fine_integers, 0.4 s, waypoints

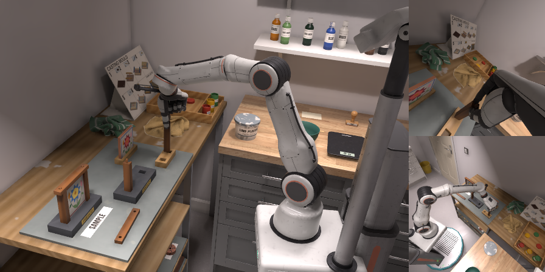R 556 -439 187, -1 -4 -100, -4 -100 4, 3, tips 21 47 176, 23 80 178, 9 64 91, -14 60 81, -31 59 74. Base. Camera 350 1090 981, 3 -87 -48, -100 -6 6
55636,-43942,18727,30964,-593,-93,287,2127,4749,17639,2280,7978,17777,912,6355,9133,-1421,5983,8140,-3063,5858,7377,0,0,0

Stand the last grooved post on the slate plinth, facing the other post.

56551,-41966,19357,30802,3993,95,44,2226,5904,17336,2481,6829,17433,915,6357,8930,-1428,6076,7938,-3083,5946,7245,-1,3,0
